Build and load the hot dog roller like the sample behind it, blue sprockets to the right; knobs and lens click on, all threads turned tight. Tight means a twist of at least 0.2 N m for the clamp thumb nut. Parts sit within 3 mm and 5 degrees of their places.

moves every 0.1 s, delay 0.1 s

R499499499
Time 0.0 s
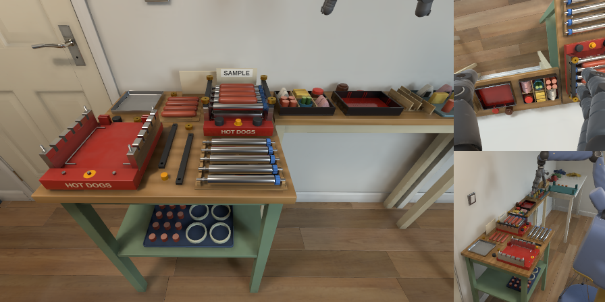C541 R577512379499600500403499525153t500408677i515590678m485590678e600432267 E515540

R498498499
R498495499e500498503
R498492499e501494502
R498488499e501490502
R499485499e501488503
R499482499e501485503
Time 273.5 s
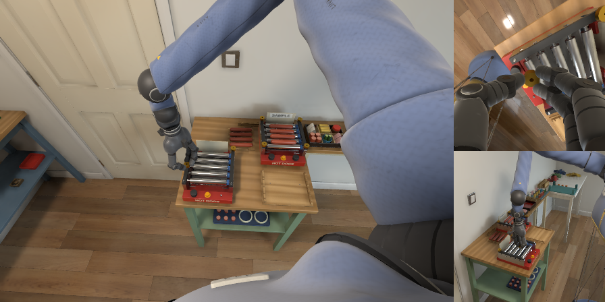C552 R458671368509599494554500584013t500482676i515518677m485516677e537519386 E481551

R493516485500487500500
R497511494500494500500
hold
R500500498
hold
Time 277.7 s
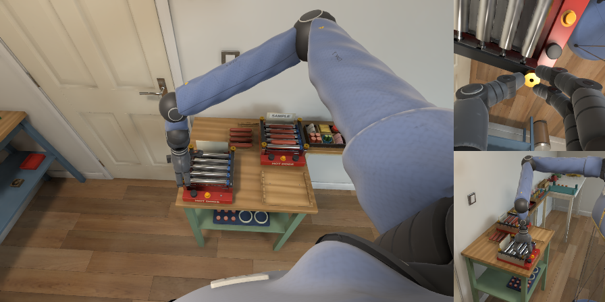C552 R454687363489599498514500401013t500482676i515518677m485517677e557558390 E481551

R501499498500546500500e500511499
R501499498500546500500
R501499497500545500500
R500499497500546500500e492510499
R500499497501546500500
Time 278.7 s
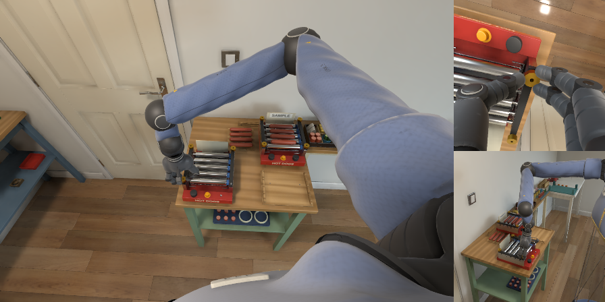C552 R455687363498599510401499488013t500482676i515518677m485517677e551568390 E481551

R498499497501544500500e483487501
R498498498501544500500
R498499498500545500500e492504499
R498499498500546500500e490494500
R498498498500536500500e489488500
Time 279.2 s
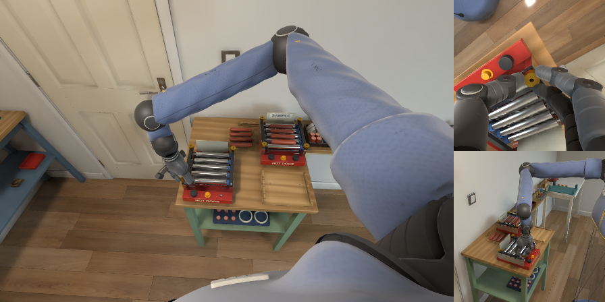C552 R455687362507599507430500571013t500482676i515518677m485517677e543567389 E481551

R498499499500518500500
R499499499500505500500i500492498m500491497
hold
hold
R500499500497504505500t500505498i500496498m500495498e518493502
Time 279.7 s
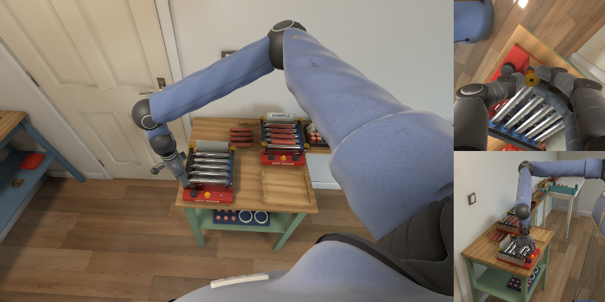C552 R454687362509599505449500586013t500482676i515518677m485516677e540564389 E481551

R500499501495505509500t500501500i500500499m500501500e531489503
R501498501495487507500t500499500i500502500m500502500e523487502
R500498500498464503500t500499499
R499499500499461501500t500499499i500501500
R499500499500472500500m500501500e498493500
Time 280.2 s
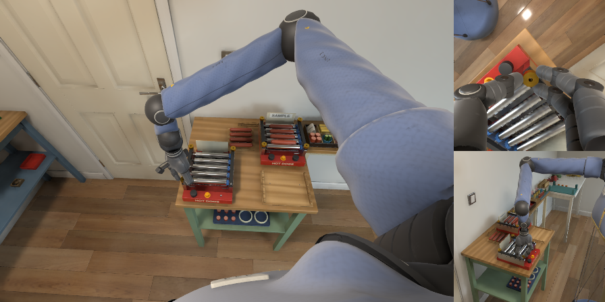C552 R454687362500600500433500575017t500479676i515519677m485518677e547558390 E481551

R499499500500480500500t500501500i500499500
R499498499500483500500t500502500i500499500
R500498500500484500500t500503500
R500499499500484500500
R500499499500484500500t500503499
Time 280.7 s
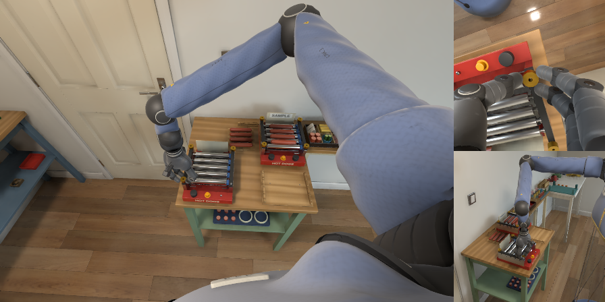C552 R454687363500600500408500539018t500479676i515519677m485519677e547555390 E481551

R499499499500478500500t500503499e501500500
R499499500500467500500
R499499500500459500500
R498498499500455500500
R498498499500453499500e493487500
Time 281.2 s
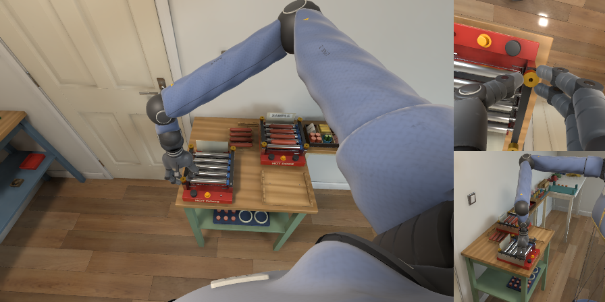C552 R454688363499600500401499484017t500480676i515519677m485519677e546553390 E481551

R498499500500451499500
R498499499500450500500t500503499e492485499
R498498499500449500500
R498499499500449500500e489484498
R498499498500449500500
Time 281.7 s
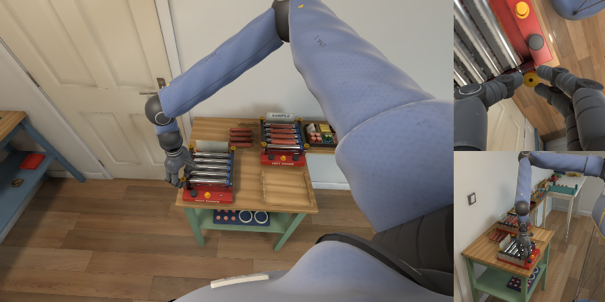C552 R454688363500600500445500417017t500480676i515519677m485519677e541545390 E481551

R498498498500449500500e491483498
R498498498500450500500
R498498498500449500500t500503498e489483497
R499499497500449500500
R499499497500449499500i500498499e487482496
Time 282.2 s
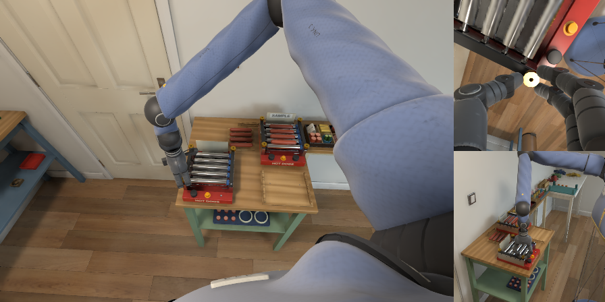C552 R453687363500600500544500410018t500480676i515520678m485519677e535536388 E481551

R500499497500450499500t500503499
R500498498500449500500i500497499e488484495
R500499497499449500500
R500499497499449500500e486484494
R500499497500449500500
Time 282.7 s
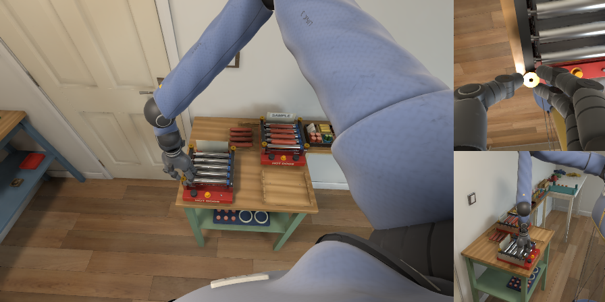C552 R453687363500600500596500473017t500480675i515519677m485519677e528526386 E481551

R501499498500448500500
R501499498500449499500t500502500i500498499e484485493
R501499498500449499500
R501499498500449500500e482484491
R501499499499449500500
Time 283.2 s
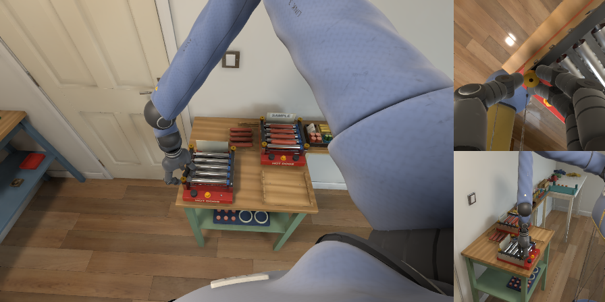C552 R454687362500600500572500569017t500480676i515519677m485519677e519517382 E481551

R501499499500450500500
R501499499500449500500e482486490
R501499500500450500500
R500499500500459499500e491494495
R500499500500477500500
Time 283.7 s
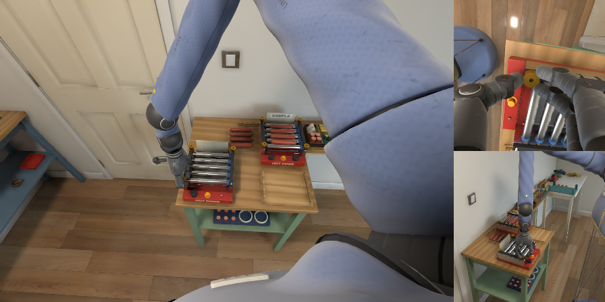C552 R455688362500600500489500599017t500480676i515519677m485519677e510508377 E481551

Ri500498500
hold
hold
R500499499500496499500t500499500i500502501m500496500e507507505
Ri500503501e514513509
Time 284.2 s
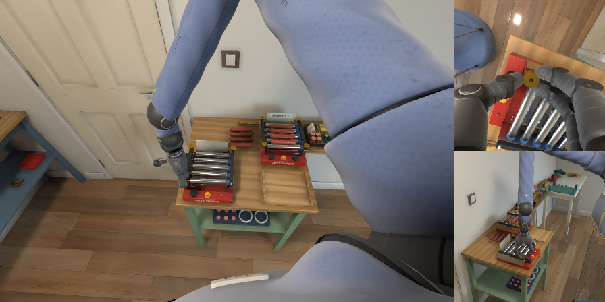C552 R455687362499600500476500597017t500480676i515519677m485519677e510507377 E481551

R500499499500515500500
R499499499500537500500t500504499i500497499m500500499
R498499498501548500500t500508497i500493498m500497498
R498499498501550500500t500512496i500490497m500494497
R497499498501550500500
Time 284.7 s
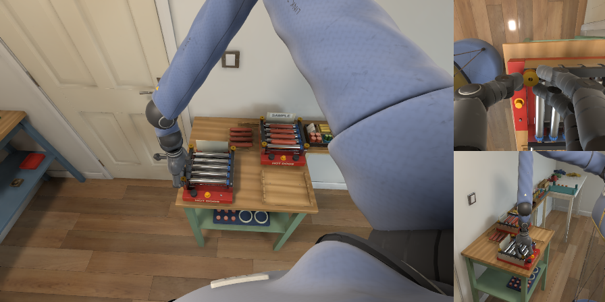C552 R454687362500600500525500597015t500480676i515519677m485516677e518515381 E481551

R497498499500551500500e515519508
R498498499500550500500
R498498500501550500500t500510496i500491497m500494498
R498499500501551500500e516519507
R498498500501550500500
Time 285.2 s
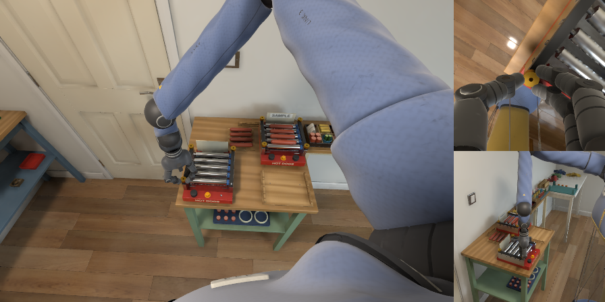C552 R454687362500600500593500538013t500481676i515519677m485515676e527525386 E481551

R499498500501550500500e512518505
R499498500500550500500
R499499500500550500500e515518505
R499498500501550500500
R500498500501550500500
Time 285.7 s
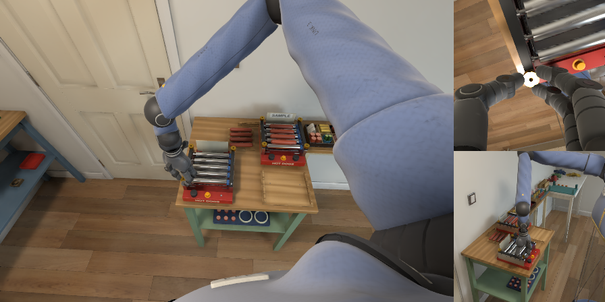C552 R453687362500600499586500449013t500481676i515518677m485515676e534534388 E481551

R500499500501550500500e511519503
R500498500500550500500
R500498500500551500500e510515502
R500498499501550500500
R500498499501550500500
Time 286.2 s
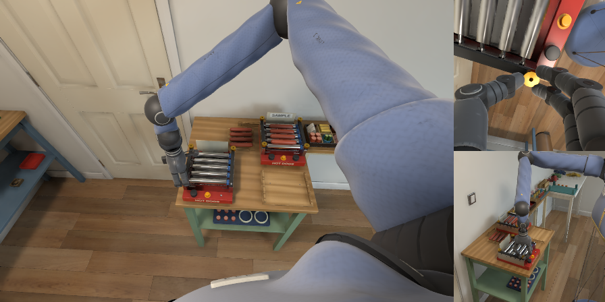C552 R453687363500600499520500402013t500481676i515518677m485515676e540543390 E481551

R501498499500550500500
R501498499500551500500e510516502
R500498498501550500500
R500498498501547500500
R500498498500546500500e507514500
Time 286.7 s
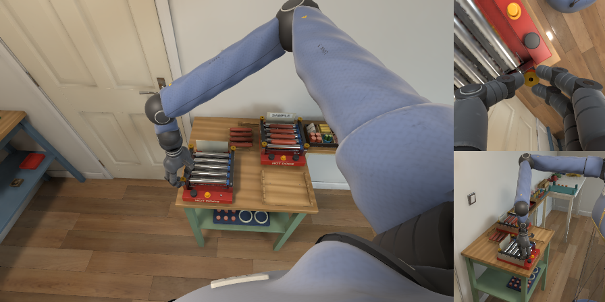C552 R454687363500600500427500431013t500481676i515518677m485515676e545551390 E481551

R500498498500546500500e502502500
R500498498500548500500
R500498497500549500500e507511500
R500498497500550500500
R499498497501551500500
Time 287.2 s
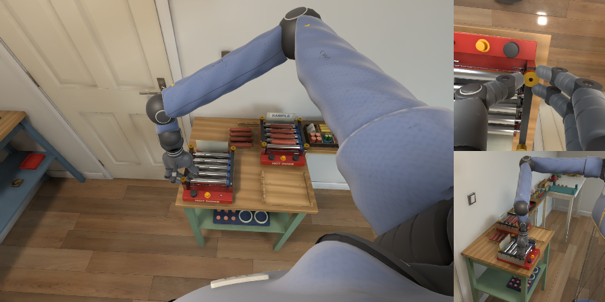C552 R455688363500600500401500512013t500481676i515518677m485515676e548557390 E481551

R499498497501551500500e506516499
R499498498500550500500
R499498498500539500500e504511499
R499498498500520500500
hold
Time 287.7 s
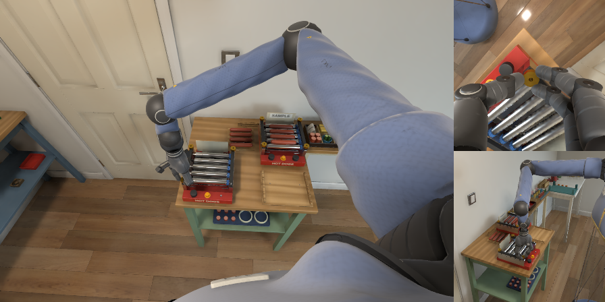C552 R454688362500600500440500580013t500481676i515518677m485515676e550564390 E481551

hold
R498498499501504500500t500508497i500494498m500496499
Rt500503499i500498499m500499499
R498498499500486500500t500499500i500501500m500501500
R499498499500463500500i500502500e498488501
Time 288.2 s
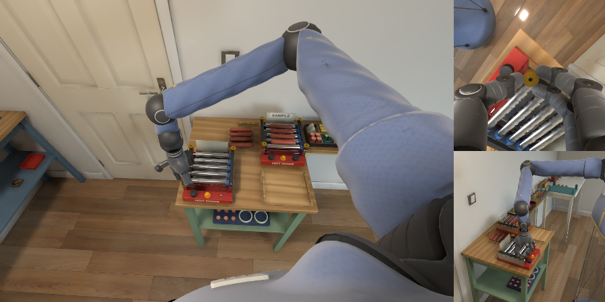C552 R454688362500600500443500582014t500480676i515518677m485515676e550565390 E481551

R499498499500452500500i500501500m500501500
R499498500500450500500
R499499500500450499500e496486501
R499499500500450500500
R499499499500450500500t500502499e494486500
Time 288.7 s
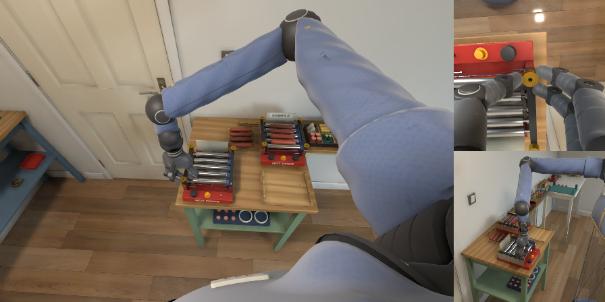C552 R454688363500600500400500510018t500478676i515520677m485516676e548558390 E481551

R499498499500450500500
R499498499500450499500t500502499e492485500
R498499499500450499500t500502499
R498499499500451500500e492486499
R499499499500450500500
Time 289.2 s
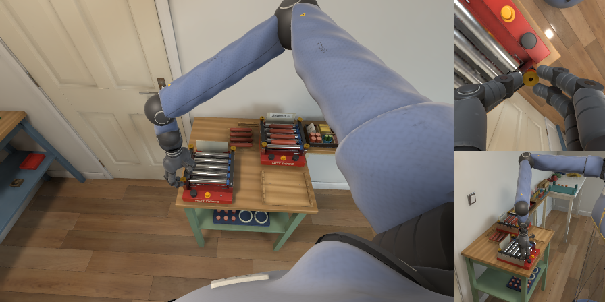C552 R454688363500600500432500427017t500478676i515520677m485516677e544550390 E481551

R499498499500450500500t500503499e493484499
R499499498500451499500i500499500
R498499498500451499500
R498499498500451500500t500502500e489485497
R499499498499451500500
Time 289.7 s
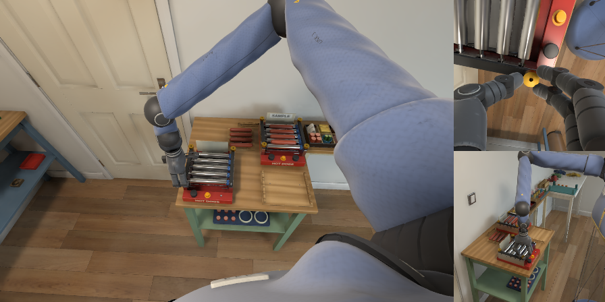C552 R453688363500600500516500401016t500479675i515520678m485516677e539542389 E481551

R499498498500450500500
R500498498500450500500e490484497
R500499498500449499500
R500499498500448499500i500498499e487483496
R500499498500448500500
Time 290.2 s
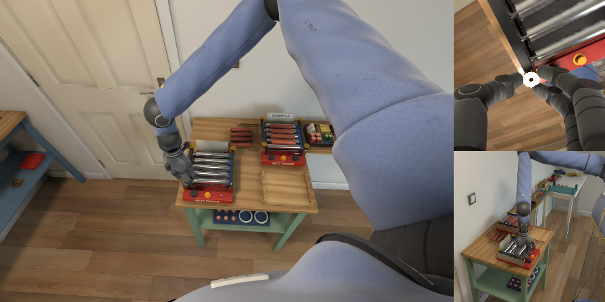C552 R453688363500600500584500446017t500479676i515520678m485517677e532532388 E481551

R500499498500448500500m500499500e488482495
R500499498500449500500
R500499498500448499500
R501499499500448499500e484483493
R501499499500447500500
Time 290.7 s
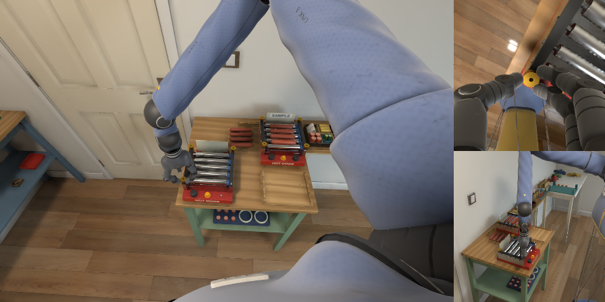C552 R454687362500600500589500546016t500479676i515520677m485516677e525523385 E481551

R500499499499448500500t500503499e485483492
R500499499499448499500
R500499500500448499500i500498500
R500499500500448500500e482484490
R500499500500458500500
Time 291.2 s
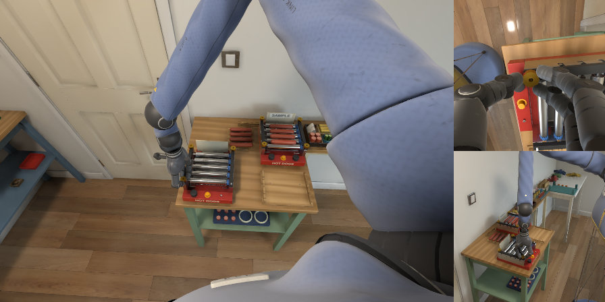C552 R454687362500600500513500599016t500479676i515519677m485516677e515513380 E481551

R500499499500478500500m500499499
Ri500498499
Rt500503498
R499499499
R499499499500498500500t500499501i500501501m500499502e504505503
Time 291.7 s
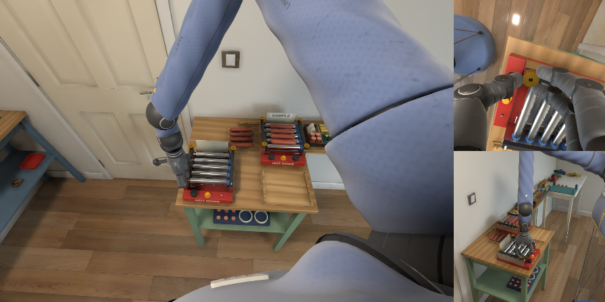C552 R455687362500600500484500599016t500479676i515519677m485516676e511509378 E481551

R499499499500494500500t500498501e511511507
R500499499500502500500t500498501e517516510
R499500498500525500500t500502500i500498500m500501500
R499499498500544500500t500507498i500494498m500496498
R498499498501551500500t500512496i500490497m500492497
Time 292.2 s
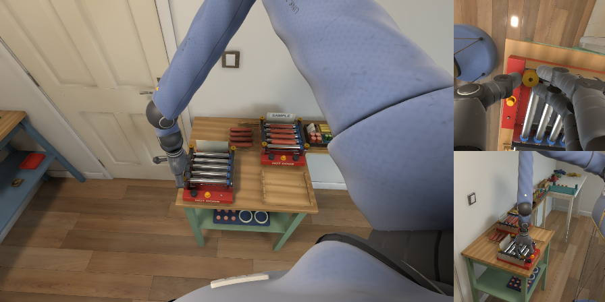C552 R454687362500600500504500600018t500478676i515519678m485516678e517514381 E481551

R498499498501552500500t500512496i500491497m500491497e516521509
R498499498501552500500i500491497
R498498499500552500500t500511496m500492497e515518507
R498499499500552501500
R498499499501552500500
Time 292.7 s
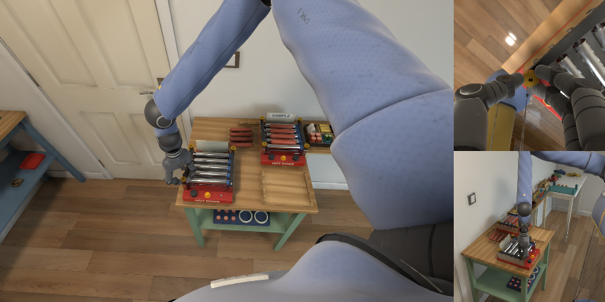C552 R454688362500600500578500562013t500481676i515517678m485514677e526524385 E481551

R499498500501552500500
R499499500500552500500e514518505
R499499500500551500500
R499498500501550500500
R499498500501550500500
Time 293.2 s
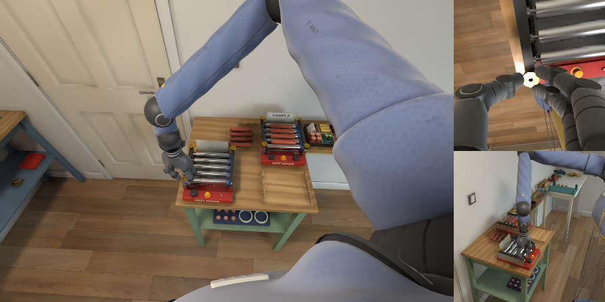C552 R453687362500600500593500463013t500481676i515517678m485514677e534533388 E481551

R499498500501550500500e510516503
R499498500500550500500
R499499500500549500500
R500498500501549500500e511518502
R500498499501550500500
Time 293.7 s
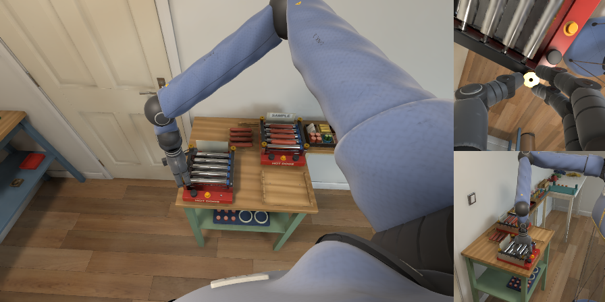C552 R453688363500600500536500407013t500481676i515517678m485514677e540543390 E481551

R500499499501550500500
R500498499500550500500e509514502
R500498499500549500500
R500499499500549500500
R500498499501547500500e509513501
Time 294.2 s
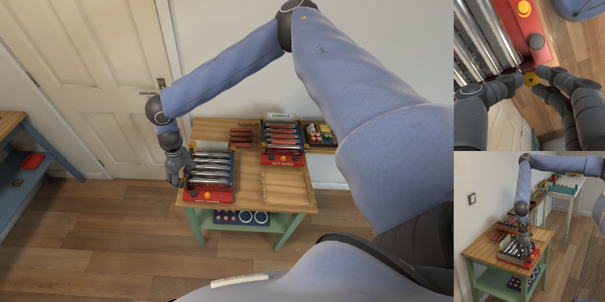C552 R454688363500600500440500420013t500481676i515517678m485514677e544552390 E481551

R500498499501546500500e502503500
R500498498501546500500
R500498498500547500500e507509500
R500499498500548500500
R500499498500549500500
